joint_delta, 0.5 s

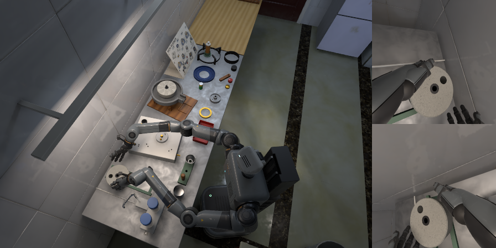R joints 68 47 -54 36 -67 60 -117, 785 -195 950, 15 93 -35, 60 -37 -71, 28, tips 58 103 74, 33 143 97, 6 153 102, -22 142 101. L joints 77 9 -53 53 45 -60 145, 781 -133 944, 40 -81 -43, -45 -59 67, 29, tips 58 -103 74, 33 -143 96, 6 -155 99, -22 -146 95. Torso joints 546. Base. Camera 406 381 2293, -4 -53 -85, -100 8 0

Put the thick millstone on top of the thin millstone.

R493488515492523507493499t500500500i500500500m500500500r500502497 L503458526448526589477499t500500500i500500500m500503504r500502501 B500500499
